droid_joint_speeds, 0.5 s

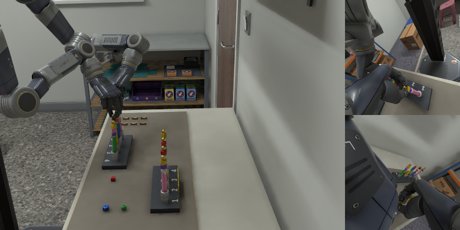R joints -9 19 -48 90 -24 -106 90, 412 -27 938, 0 0 -100, 75 -66 0, 4, tips 15 37 124, 23 56 124, 6 57 125, -10 42 56, -22 42 51. L joints 26 39 -57 71 68 -102 -99, 412 85 939, 0 0 -100, 66 75 0, 4, tips 15 -36 124, 24 -55 125, 6 -56 125, -10 -43 56, -22 -42 51. Torso joints 729. Base. Camera 631 -1271 1462, -1 92 -39, 100 0 -3

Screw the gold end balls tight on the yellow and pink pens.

[0.18, -0.08, -0.13, 0.11, -0.02, 0.16, -0.26, 0.91, -0.001, -0.030, 0.008, 0.002, 0.018, 0.006, 0.001, 0.020, 0.007, 0.000, 0.000, 0.000, 0.000, 0.000, 0.000, 0.09, -0.10, 0.03, 0.11, -0.07, 0.08, 0.20, 0.91, -0.001, 0.034, 0.010, 0.003, -0.020, 0.006, 0.000, -0.019, 0.008, 0.000, 0.000, 0.000, 0.000, 0.000, 0.000, 0.001, 0.000, 0.000, 0.000]
